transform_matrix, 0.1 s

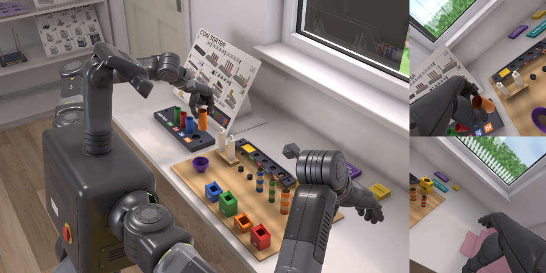R 418 -395 274, 0 0 -100, 100 0 0, 96, tips 15 -12 123, 21 106 124, 4 106 125, -13 107 122, -28 104 102. L 514 330 154, 0 0 -100, -100 0 0, 15, tips 15 -26 124, 15 -67 125, 7 -45 64, -10 -43 56, -22 -41 52. Base. Camera -201 -881 985, 43 72 -55, 85 -53 -3
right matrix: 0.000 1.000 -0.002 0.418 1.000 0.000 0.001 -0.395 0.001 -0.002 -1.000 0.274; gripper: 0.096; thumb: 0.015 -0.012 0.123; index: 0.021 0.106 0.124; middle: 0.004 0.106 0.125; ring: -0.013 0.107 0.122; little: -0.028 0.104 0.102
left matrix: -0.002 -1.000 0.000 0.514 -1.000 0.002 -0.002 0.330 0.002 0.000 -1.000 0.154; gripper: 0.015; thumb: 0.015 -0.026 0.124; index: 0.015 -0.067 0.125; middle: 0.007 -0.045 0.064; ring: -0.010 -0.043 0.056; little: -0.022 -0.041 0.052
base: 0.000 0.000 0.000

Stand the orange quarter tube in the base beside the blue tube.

right matrix: 0.001 1.000 -0.003 0.418 1.000 -0.001 0.000 -0.395 0.000 -0.003 -1.000 0.274
left matrix: 0.000 -1.000 0.000 0.519 -1.000 0.000 0.001 0.378 -0.001 0.000 -1.000 0.134; gripper: 0.001; thumb: 0.016 -0.039 0.121; index: 0.017 -0.054 0.122; middle: 0.007 -0.045 0.063; little: -0.022 -0.041 0.051
